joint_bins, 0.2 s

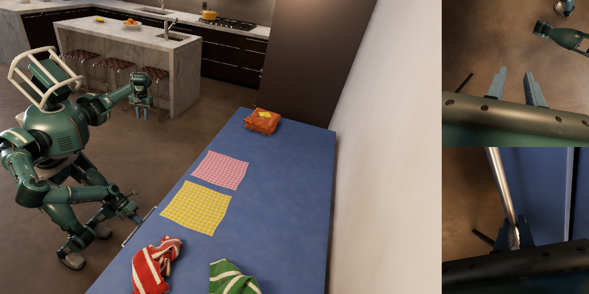R joints 95 30 -125 102 -149 56 15, 576 -141 746, 73 -1 -69, 69 -1 73, 12. L joints 128 61 -89 116 -57 112 -19, 331 258 1051, -1 0 -100, -98 -17 1, 31. Torso joints 263. Base. Camera 1103 -767 1761, -24 78 -57, 93 36 10

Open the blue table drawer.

132 132 125 145 132 135 133 14 128 129 128 129 128 127 128 71 130 128 128 128
